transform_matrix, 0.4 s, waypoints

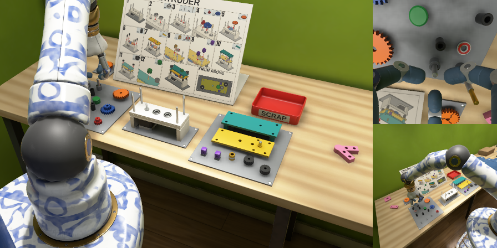R 589 243 50, 0 1 -100, 41 91 1, 26, tips 0 -21 132, 18 10 132, -18 11 133. Base. Camera -343 -363 694, 75 25 -62, 31 -95 -1
matrix: -0.910 0.414 0.000 0.589 0.414 0.910 0.007 0.243 0.003 0.006 -1.000 0.050; gripper: 0.026; thumb: 0.000 -0.021 0.132; index: 0.018 0.010 0.132; middle: -0.018 0.011 0.133
base: 0.000 0.000 0.000

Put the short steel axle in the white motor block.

matrix: -0.913 0.408 0.007 0.589 0.408 0.913 0.008 0.243 -0.003 0.010 -1.000 0.047; gripper: 0.025; thumb: 0.000 -0.020 0.132; middle: -0.017 0.009 0.133
